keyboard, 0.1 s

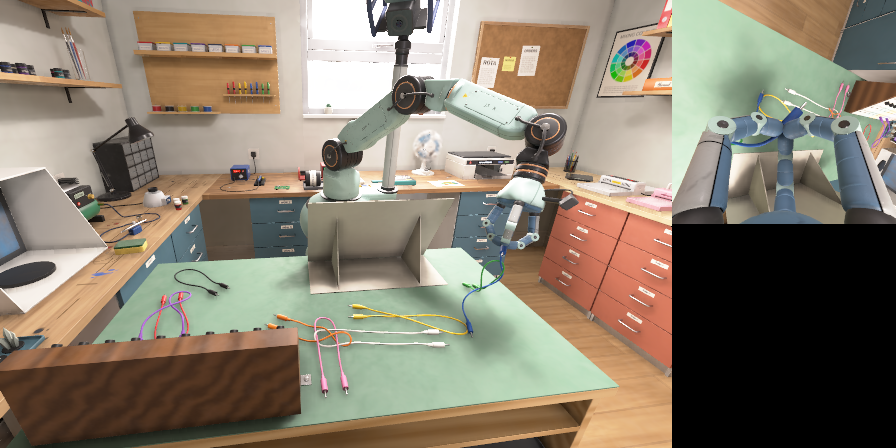R 364 287 587, -32 89 -32, -95 -30 11, 2, tips 0 -10 133, 7 4 129, -7 6 133. Base. Camera 1339, 0 38 93, 100 -1 0

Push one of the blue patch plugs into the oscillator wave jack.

> a2 r24 w1 q1 x2
